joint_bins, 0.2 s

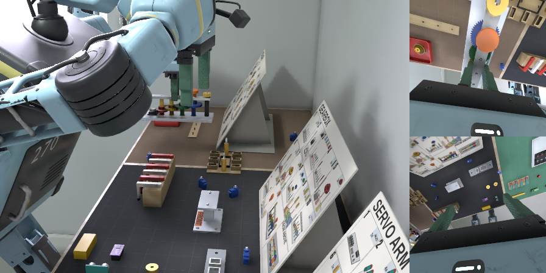R joints 133 15 -67 94 -72 115 -94, 430 -41 371, 0 0 -100, 0 -100 0, 110. L joints 62 139 -64 124 117 -57 -5, 197 578 176, -1 0 -100, 14 -99 0, 21. Torso joints 392. Base. Camera 650 -871 600, -22 91 -35, 97 24 0

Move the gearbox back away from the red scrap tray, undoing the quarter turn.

128 128 128 128 128 128 128 255 129 127 129 129 127 127 130 24 128 128 128 128
